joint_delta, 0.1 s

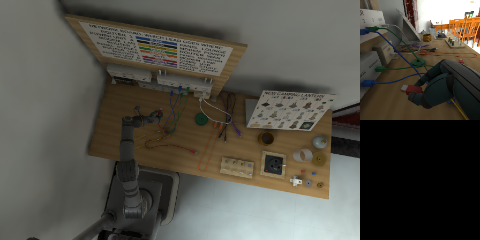R joints -10 39 11 96 102 -66 11, 586 -6 105, 73 -22 -65, -29 -96 0, 5, tips 13 26 104, 14 50 105, 5 37 53. Torso joints 505. Base. Camera 322 -166 1356, 19 2 -98, 18 -98 1

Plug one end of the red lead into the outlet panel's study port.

R514551486449410606471495t502516494i502484493m500500500
